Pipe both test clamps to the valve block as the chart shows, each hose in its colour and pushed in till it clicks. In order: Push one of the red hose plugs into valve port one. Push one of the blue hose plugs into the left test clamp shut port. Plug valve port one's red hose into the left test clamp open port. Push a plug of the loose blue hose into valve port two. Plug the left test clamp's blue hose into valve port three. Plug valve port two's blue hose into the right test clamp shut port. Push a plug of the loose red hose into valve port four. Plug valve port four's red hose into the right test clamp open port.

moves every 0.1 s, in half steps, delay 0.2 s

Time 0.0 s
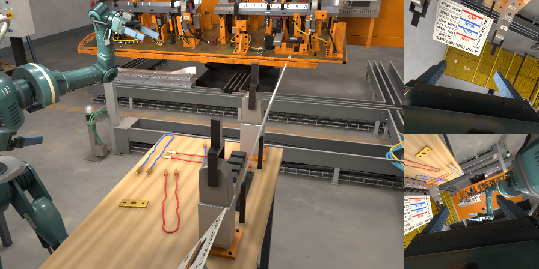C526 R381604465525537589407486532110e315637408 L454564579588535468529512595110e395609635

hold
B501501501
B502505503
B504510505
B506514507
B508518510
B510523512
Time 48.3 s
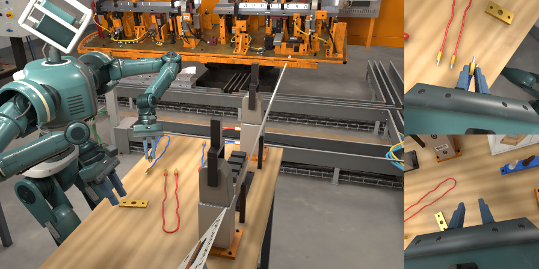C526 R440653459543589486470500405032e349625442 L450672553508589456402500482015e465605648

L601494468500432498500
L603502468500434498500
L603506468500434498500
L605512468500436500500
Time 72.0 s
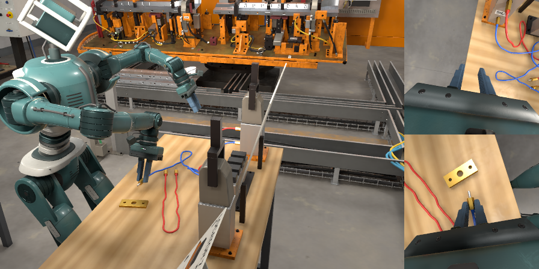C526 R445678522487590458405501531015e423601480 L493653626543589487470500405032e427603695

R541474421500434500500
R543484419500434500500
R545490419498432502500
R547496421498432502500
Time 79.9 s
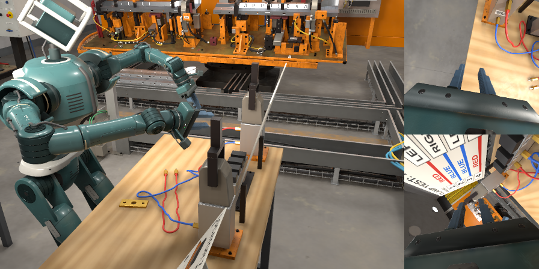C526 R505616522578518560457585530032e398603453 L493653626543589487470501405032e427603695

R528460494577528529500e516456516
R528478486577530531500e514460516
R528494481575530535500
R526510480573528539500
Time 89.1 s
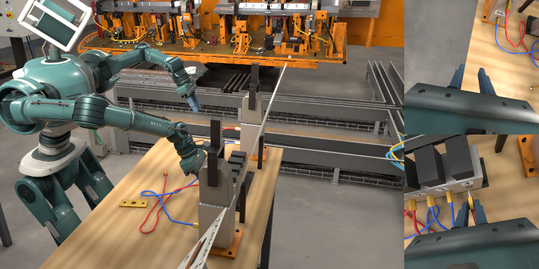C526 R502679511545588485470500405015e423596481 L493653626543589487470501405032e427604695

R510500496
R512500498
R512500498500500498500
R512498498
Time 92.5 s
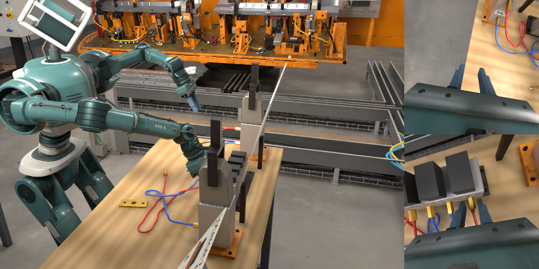C526 R507679509545588486469500405031e424599482 L493653626543589487470501405032e427604695

R498498500
hold
R490486504
R478466510500498500500
R464454519500482500500
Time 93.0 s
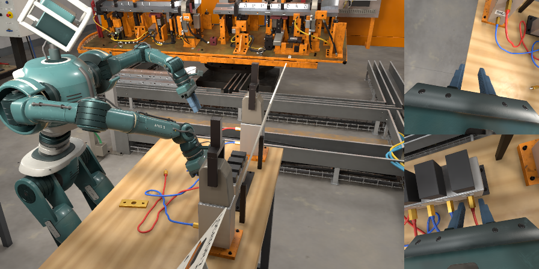C526 R507679509545588485469500405032e424598481 L493653626543589487470501405032e427604695

R451456531498458500500
R445464537498440500500e461464455
R443472541500430500500
R441482543500426500500
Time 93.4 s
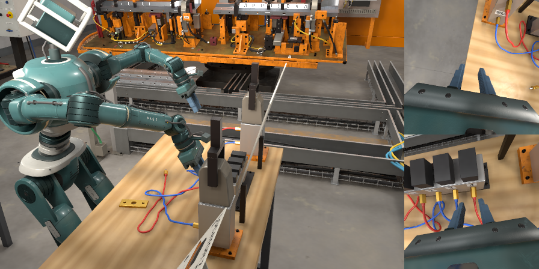C526 R498670514548588495490500401032e417590473 L493653626543589487470500405032e427604695

R443488543498424500500
R445494543498424500500
R445500541498424502500
R447504541498424502500e488524482
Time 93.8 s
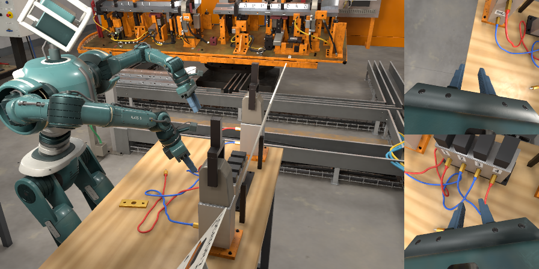C526 R486666523543588520543499410032e410590464 L493653626543589487470501405032e427604695

R447510541498424500500e494528488
R447514541500424500500e500532494
R447518539498424500500
R453520537498428500500
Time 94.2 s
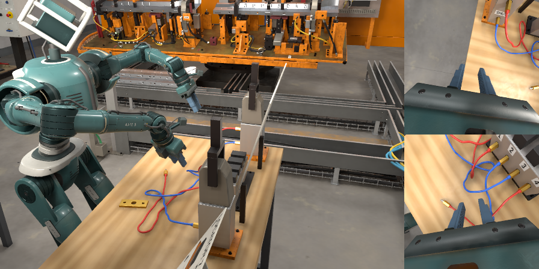C526 R474667532525588539585500447032e408596462 L493653626543589487470500405032e427604695

R459522535498436500500
R470524527500450500500
R478524522500468500500
R488520516500484500500
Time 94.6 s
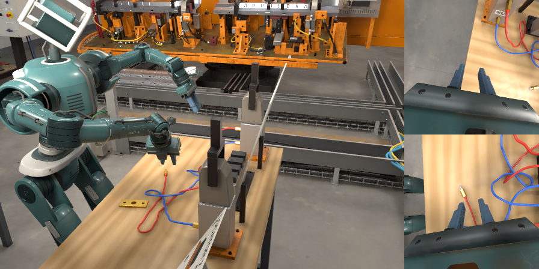C526 R465671539505589546600500490032e411602463 L493653626543589487470501405032e427604695

R496514510
R500508504500498500500
hold
R500500500
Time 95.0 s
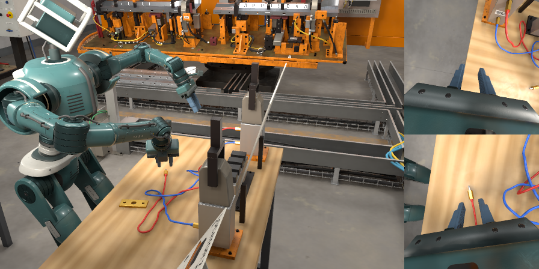C526 R462675543497588547600500506032e413606466 L493653626543589487470501405032e427604695

hold
hold
R498514506e504498504
R496530514
R496542520
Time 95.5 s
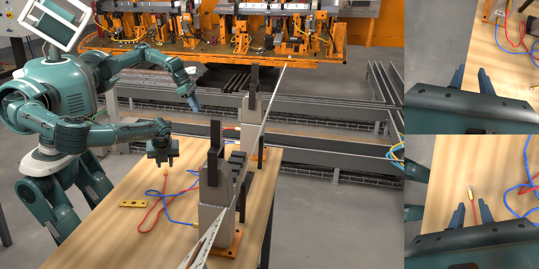C526 R462676543497588547600500506032e414606466 L493653626543589487470501405032e427604695

R496546520498498498500
R498542520
R498532516500500500500
R500522510
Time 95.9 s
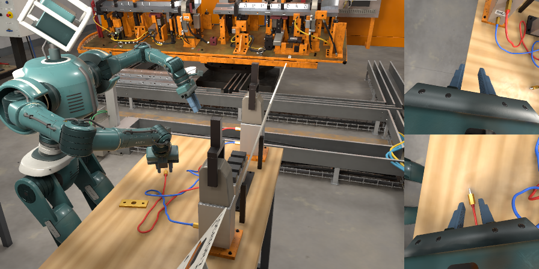C526 R461685547497589546600499507032e416611469 L493653626543589487470501405032e427604695

R500514506
hold
hold
R500502502500500500468
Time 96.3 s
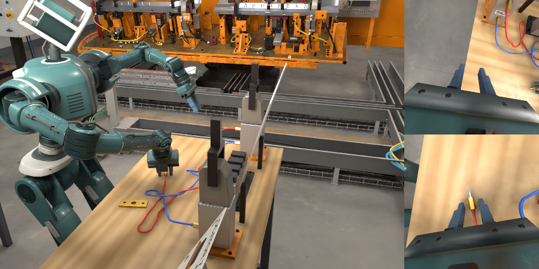C526 R461689549497589546600500507032e417613471 L493653626543589487470501405032e427603695

hold
hold
hold
hold
hold
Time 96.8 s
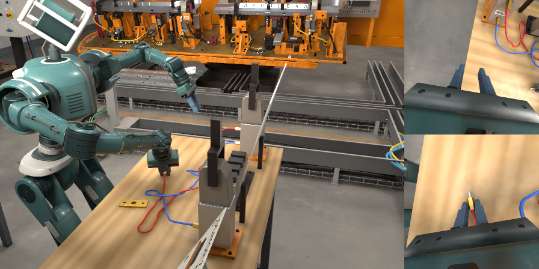C526 R461689549497589546600500507015e417613471 L493653626543589487470501405032e427604695

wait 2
R500486498
R500470492500502500500e494474490
R502452480500512500500
R505442464500526500500
R509438444500542500500
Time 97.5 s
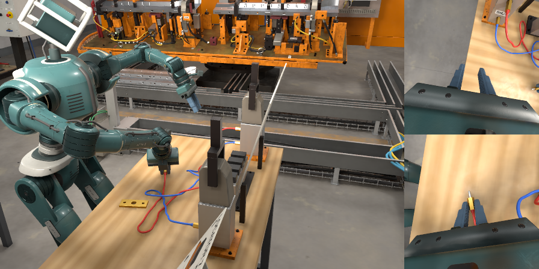C526 R461684548498589546600500505015e416608468 L493653626543589487470501405032e427604695

R513440426502556500500
R515448416502562500500e439450451
R516458414502564502500
R516464412500564502500
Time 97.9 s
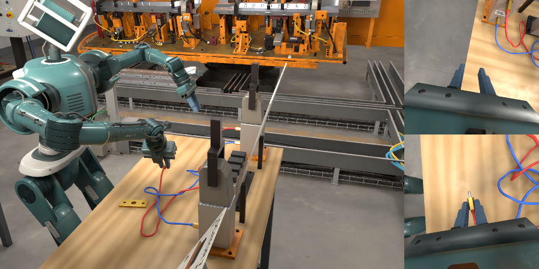C526 R463672535514588544596499471015e404598458 L493653626543589487470500405032e427604695

R516470408500564502500
R518474406500564502500
R520476404500564500500
R520480404500564500500e466480487
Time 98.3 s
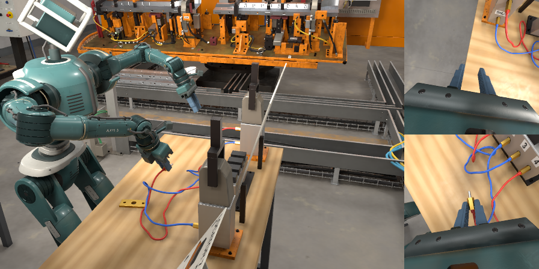C526 R466665518531589535575500434015e395593452 L493653626543589487470500405032e427604695

R520484404500564500500e470482489
R522486402500564500500e480488494
R524490400500566502500e488494496
R528494400500564500500e500494502
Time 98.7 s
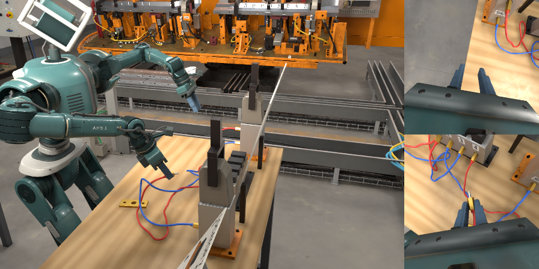C526 R471661498543589517536500407015e387590449 L493653626543589487470500405032e427604695

R532500403500562500500e508496504
R536506413500552500500e520502508
R537510429500540500500e526506510
R535514449500524500500e526510510
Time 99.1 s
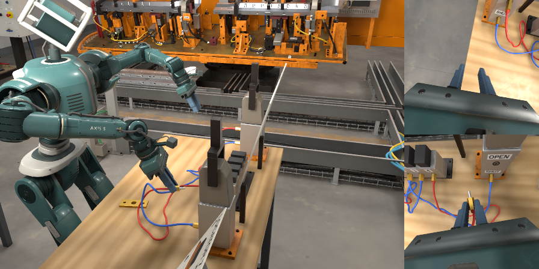C526 R478659474546589492484500401015e388589449 L493653626543589487470501405032e427604695

R531512469e520508508
R520510484e514506506
R512506494
hold
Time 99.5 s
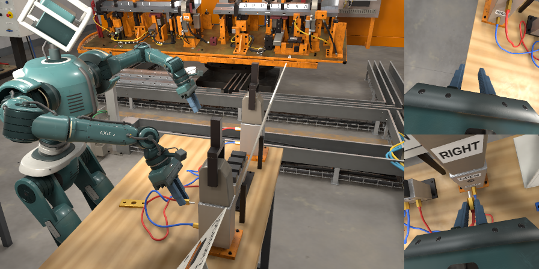C526 R485662464544589486470500405015e392591451 L493653626543589487470501405032e427604695

hold
hold
R502500498
R504502494
R506504492
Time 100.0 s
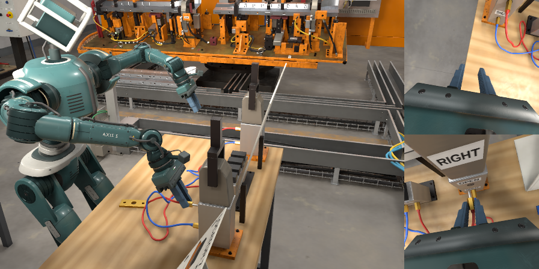C526 R486663464544589486470500405015e393591452 L493653626543589487470501405032e427604695

R506504492500500498500
R508502492
R510500492
R510500496
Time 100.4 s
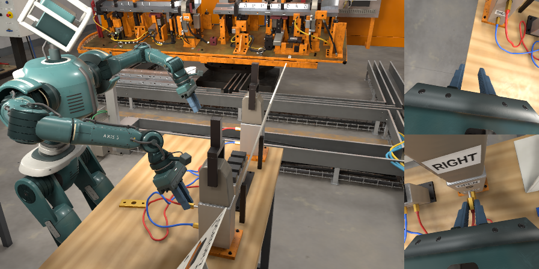C526 R487664462545588486470500405015e394592452 L493653626543589487470501405032e427604695

R510500496
R510500496
R512500498
R514500498
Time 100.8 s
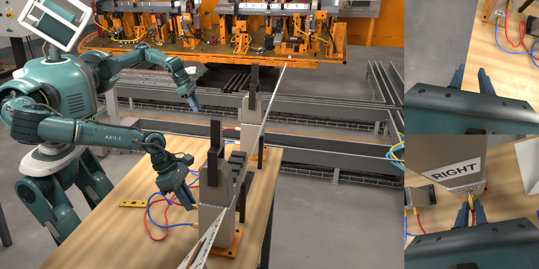C526 R489664461545588486470500405015e395592453 L493653626543589487470501405032e427604695

R514500496
R514500498
R516500496
R518500496
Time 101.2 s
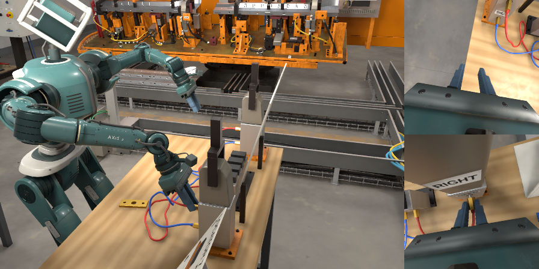C526 R491663461544589486470500405015e397593453 L493653626543589487470501405032e427604695

R520500494
R520500496
R502502500500500498500
hold
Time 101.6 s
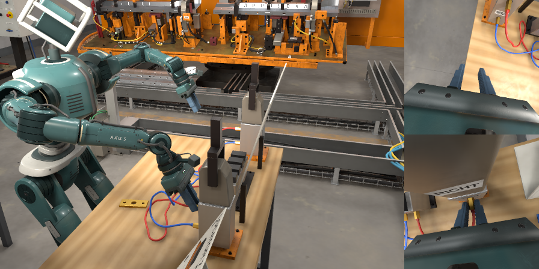C526 R492663460543589486470500405015e398593454 L492653626543589487470501405032e427604695

hold
hold
hold
hold
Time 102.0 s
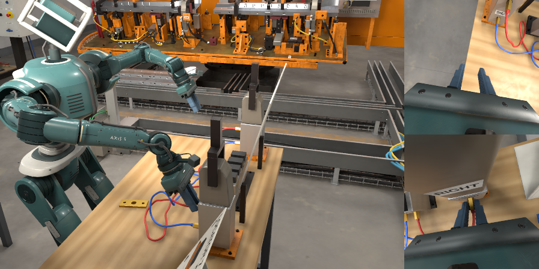C526 R492664460544589486469500405015e398593454 L493653626543589487470501405032e427604695

R500500502498498498500
R498500504
hold
hold
R500500500500500500500
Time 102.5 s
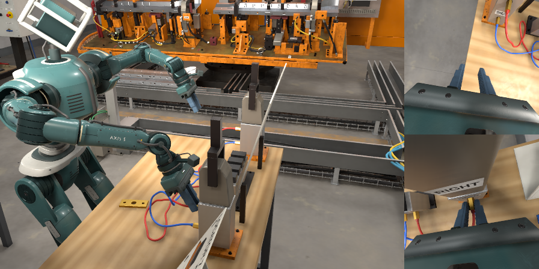C526 R492664460545588485470499405015e397593454 L493653626543589487470501405032e427604695

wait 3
R500500500500500500517
R498500502
R496500502
R498500502502498500500
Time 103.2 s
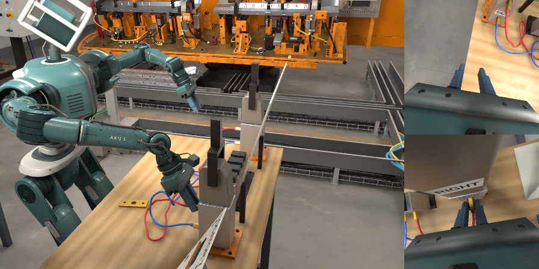C526 R492664460544588485470499405023e397593454 L493653626543589487470501405032e427604695

hold
R500500500500500500500
R498500500
R492486502
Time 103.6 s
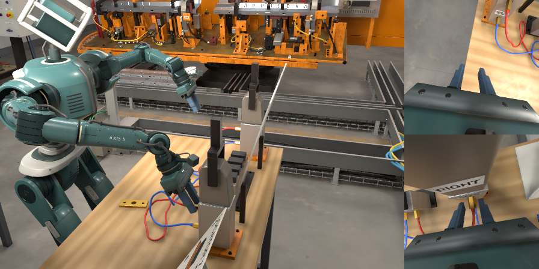C526 R492664461545588486471500404032e397593453 L493653626543589487470501405032e427604695

R482468504
R468452505
R452446505
R438444505
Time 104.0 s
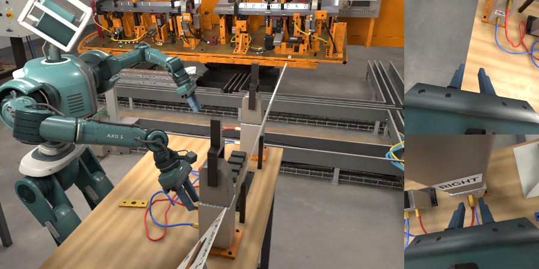C526 R490660461545588486470500405032e395592452 L493653626543589487470501405032e427604695

R426448505e426480475
R416456503e422486477
R412466502e416498477
R416476501e422506481
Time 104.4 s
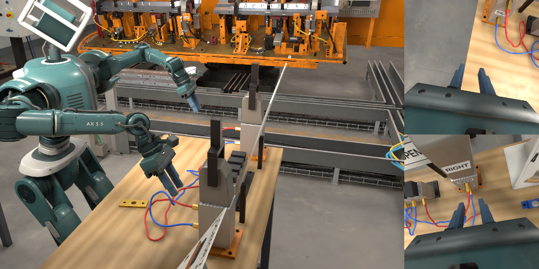C526 R475647462545588486470500405032e378587446 L493653626543589487470500405032e427604695

R424482499
R442488499
R458492499
R474496500
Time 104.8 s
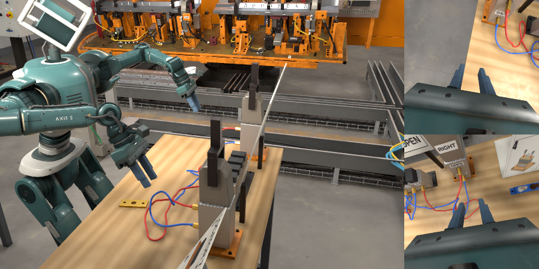C526 R458642462545588486470500405032e362589442 L493653626543589487470500405032e427604695

R486498500
hold
hold
hold
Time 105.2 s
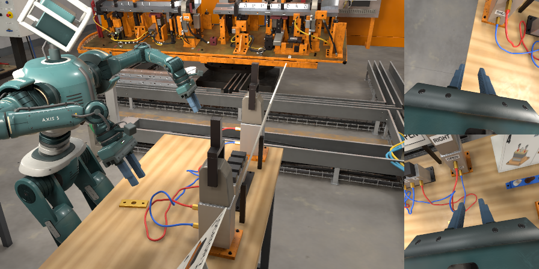C526 R453641462545588486470500405032e359591442 L493653626543589487470501405032e427604695

hold
hold
hold
hold
